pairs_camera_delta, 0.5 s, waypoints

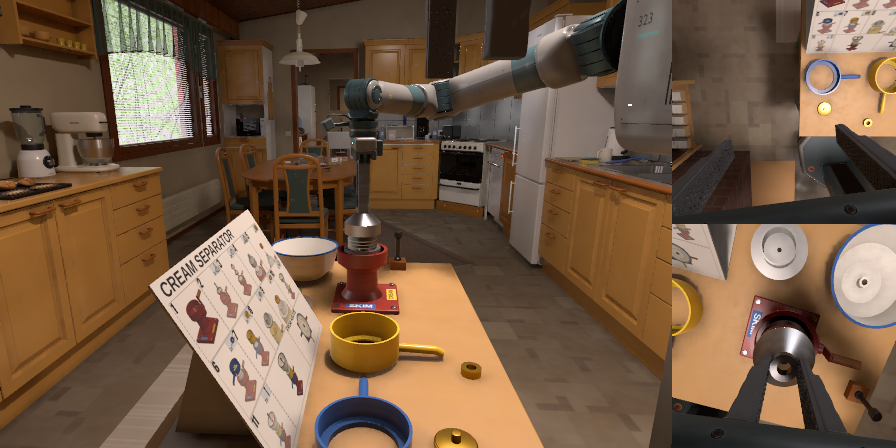R 64 -42 1054, 1 97 24, -5 -24 97, 33. L 99 -129 333, 1 97 24, -6 -24 97, 128. Base. Camera 449, -1 -97 -24

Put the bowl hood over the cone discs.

R: position x=-1 y=+9 z=+3 rotation rx=-0.4 ry=-0.3 rz=+0.1 grip=-10 | L: position x=+0 y=+0 z=+0 rotation rx=+0.0 ry=+0.0 rz=+0.1 | base forward=+0 left=+0 turn_left=+0.0
